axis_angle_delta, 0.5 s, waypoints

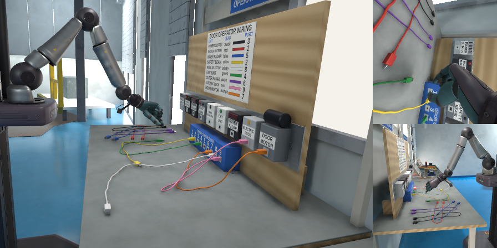R 632 74 101, 57 -45 -68, 62 79 0, 16, tips 15 26 124, 15 69 125, 6 44 74, -10 40 66, -22 39 60. Base. Camera 329 -1246 392, 32 93 -21, 95 -31 6

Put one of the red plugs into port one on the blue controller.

position: -3.5 5.1 -0.6; rotation: 0.00 -0.01 -1.00 37.4; gripper: 1.7; thumb: 0.0 0.0 0.0; index: 0.0 0.0 0.0; middle: 0.0 0.0 0.0; ring: 0.0 0.0 0.0; little: 0.0 0.0 0.0
